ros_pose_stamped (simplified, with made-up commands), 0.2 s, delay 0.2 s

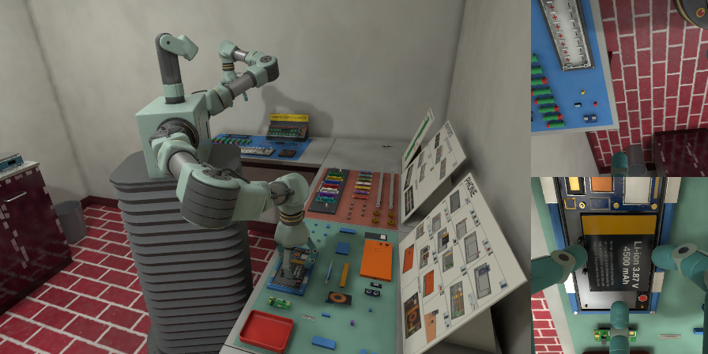R 355 -350 840, 1 0 -100, 60 -80 1, 61, tips 0 -38 147, 33 19 147, -33 19 146. L 164 587 1123, 0 0 -100, 0 -100 0, 142, tips 0 82 147, 71 -41 147, -71 -41 147. Base. Camera 281 -1075 1450, 2 91 -42, 100 -4 -6
right_pose: {position: {x: 0.3549, y: -0.3502, z: 0.8396}, orientation: {x: 0.949, y: 0.315, z: 0.005, w: 0.001}}
right_gripper: {position: 0.0607}
right_thumb: {thumb_x: 0.0000, thumb_y: -0.0384, thumb_z: 0.1469}
right_index: {index_x: 0.0331, index_y: 0.0194, index_z: 0.1466}
right_middle: {middle_x: -0.0331, middle_y: 0.0192, middle_z: 0.1462}
left_pose: {position: {x: 0.1644, y: 0.5874, z: 1.1225}, orientation: {x: 1.000, y: 0.000, z: -0.001, w: 0.001}}
left_gripper: {position: 0.1421}
left_thumb: {thumb_x: 0.0000, thumb_y: 0.0820, thumb_z: 0.1466}
left_index: {index_x: 0.0711, index_y: -0.0411, index_z: 0.1465}
left_middle: {middle_x: -0.0711, middle_y: -0.0410, middle_z: 0.1465}
base: {forward: 0.0000, left: 0.0000, turn_left: 0.000}

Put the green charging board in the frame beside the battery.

right_pose: {position: {x: 0.3547, y: -0.3500, z: 0.8605}, orientation: {x: 0.949, y: 0.315, z: 0.005, w: 0.001}}
right_thumb: {thumb_x: 0.0000, thumb_y: -0.0379, thumb_z: 0.1468}
right_index: {index_x: 0.0328, index_y: 0.0190, index_z: 0.1465}
right_middle: {middle_x: -0.0327, middle_y: 0.0191, middle_z: 0.1463}
left_pose: {position: {x: 0.1642, y: 0.5875, z: 1.1225}, orientation: {x: 1.000, y: 0.000, z: -0.001, w: 0.000}}
base: {forward: 0.0000, left: 0.0002, turn_left: 0.000}
